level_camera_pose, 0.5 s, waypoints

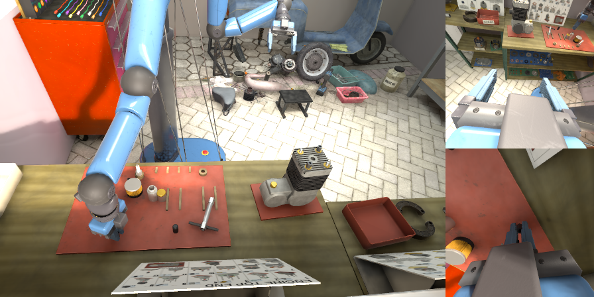R -251 761 355, 0 100 -1, -28 -1 -96, 12. L 300 525 1113, -3 54 -84, -100 0 4, 94. Base. Camera 803, 6 72 69, 100 -8 0
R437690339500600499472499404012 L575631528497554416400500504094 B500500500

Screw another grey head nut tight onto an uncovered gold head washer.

R467675338500600500524499403000
